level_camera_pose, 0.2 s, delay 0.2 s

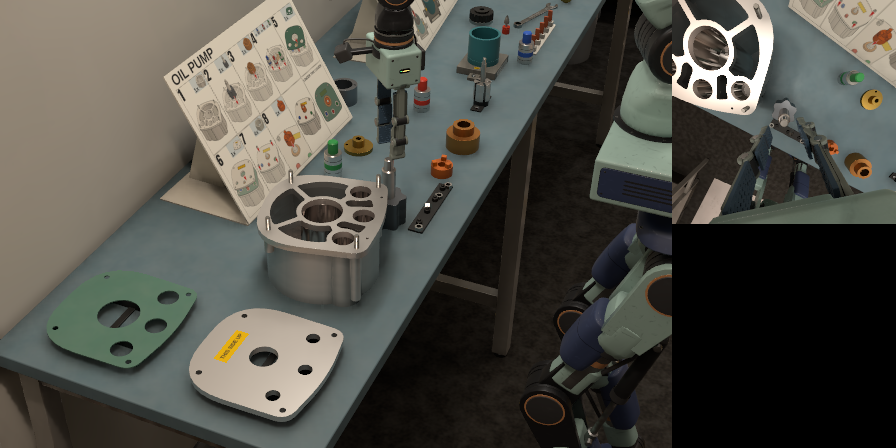R 83 929 1525, 0 100 -1, -35 0 94, 45. Base. Camera 1101, -1 59 81, 100 1 0
R521732631500600499465500594045 B500500500

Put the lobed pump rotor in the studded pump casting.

R520739631500600500464500593045
